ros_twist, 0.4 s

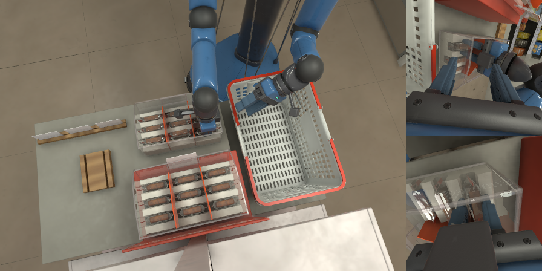R 566 67 240, 7 6 -100, 77 64 9, 28. L 483 161 368, 61 -50 -61, 38 -50 78, 56. Base. Camera 828 198 1210, -23 -13 -96, -48 88 0

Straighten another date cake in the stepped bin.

right_twist: {linear: {x: 0.000, y: 0.000, z: 0.001}, angular: {x: 0.00, y: 0.00, z: 0.00}}
right_gripper: {position: 0.016}
left_twist: {linear: {x: 0.000, y: 0.000, z: 0.000}, angular: {x: 0.00, y: 0.00, z: 0.00}}
left_gripper: {position: 0.056}
cmd_vel: {linear: {x: 0.000, y: 0.000}, angular: {z: 0.000}}
